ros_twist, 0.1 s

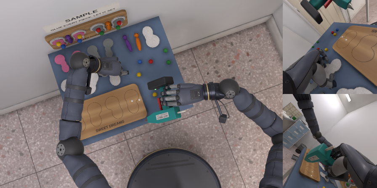R 456 28 944, 10 71 -70, -12 71 70, 22, tips 15 27 124, 20 64 125, 4 63 125, -13 62 121, -28 61 109. L 607 217 796, 0 0 -100, 7 100 0, 30, tips 16 -16 107, 16 -78 108, 6 -43 74, -10 -40 66, -22 -39 60. Base. Camera 318 135 2164, 14 -2 -99, -13 -99 0

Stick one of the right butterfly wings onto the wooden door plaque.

right_twist: {linear: {x: 0.000, y: 0.000, z: 0.000}, angular: {x: 0.00, y: 0.00, z: 0.00}}
right_gripper: {position: 0.007}
right_thumb: {thumb_x: 0.000, thumb_y: 0.000, thumb_z: 0.000}
right_index: {index_x: 0.000, index_y: 0.000, index_z: 0.000}
right_middle: {middle_x: 0.000, middle_y: 0.000, middle_z: 0.000}
right_ring: {ring_x: 0.000, ring_y: 0.000, ring_z: 0.000}
right_little: {little_x: 0.000, little_y: 0.000, little_z: 0.000}
left_twist: {linear: {x: 0.003, y: 0.001, z: -0.038}, angular: {x: 0.00, y: 0.00, z: 0.00}}
left_gripper: {position: 0.030}
left_thumb: {thumb_x: 0.000, thumb_y: 0.000, thumb_z: 0.000}
left_index: {index_x: 0.000, index_y: 0.000, index_z: 0.000}
left_middle: {middle_x: 0.000, middle_y: 0.000, middle_z: 0.000}
left_ring: {ring_x: 0.000, ring_y: 0.000, ring_z: 0.000}
left_little: {little_x: 0.000, little_y: 0.000, little_z: 0.000}
cmd_vel: {linear: {x: 0.000, y: 0.000}, angular: {z: 0.00}}
